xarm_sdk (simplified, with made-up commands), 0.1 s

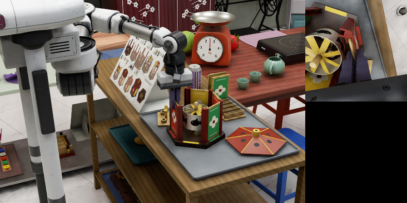R 582 49 139, 0 0 -100, -99 11 0, 4. Base. Camera -50 -1342 894, 33 84 -44, 93 -38 -2
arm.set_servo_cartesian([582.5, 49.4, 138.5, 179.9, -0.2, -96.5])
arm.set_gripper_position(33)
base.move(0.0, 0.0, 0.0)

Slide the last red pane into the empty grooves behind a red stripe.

arm.set_servo_cartesian([582.6, 49.4, 134.9, 180.0, -0.2, -96.5])
arm.set_gripper_position(2)
base.move(0.1, 0.0, 0.0)
